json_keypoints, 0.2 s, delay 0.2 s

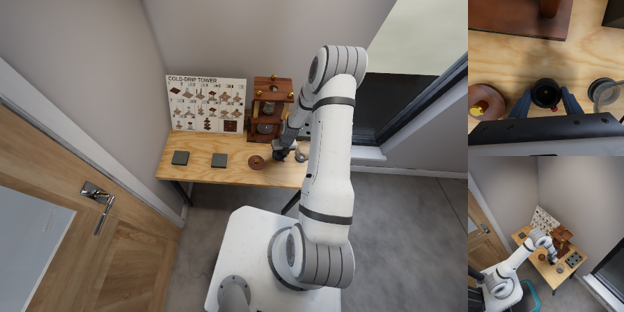R 535 71 28, 0 0 -100, 39 -92 0, 54. Camera -11 169 844, 50 14 -86, 27 -96 0
{"arm": {"points": [535.2, 71.9, 148.0, 520.9, 105.4, 27.8, 549.5, 37.2, 28.2]}}

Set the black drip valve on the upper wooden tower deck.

{"arm": {"points": [535.4, 71.9, 171.7, 522.5, 103.7, 51.6, 548.3, 39.0, 51.9]}}
